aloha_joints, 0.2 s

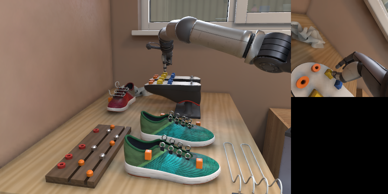R joints 125 62 -107 64 55 -49 24, -78 -734 183, 0 0 -100, -82 -57 0, 4, tips 13 27 104, 13 50 105, 6 37 61, -8 34 55. Torso joints 742. Base. Camera 855 112 382, -66 -70 -27, -73 68 0
[2.181, 1.086, -1.863, 1.117, 0.962, -0.854, 0.418, 0.05, 0.013, 0.027, 0.104, 0.013, 0.050, 0.105, 0.006, 0.037, 0.061, -0.008, 0.034, 0.055, 0.742, 0.000, 0.000, 0.000]

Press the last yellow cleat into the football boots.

[2.170, 1.108, -1.833, 1.103, 0.955, -0.832, 0.430, 0.07, 0.013, 0.025, 0.105, 0.013, 0.053, 0.106, 0.006, 0.037, 0.062, -0.008, 0.034, 0.056, 0.742, 0.000, 0.000, 0.000]
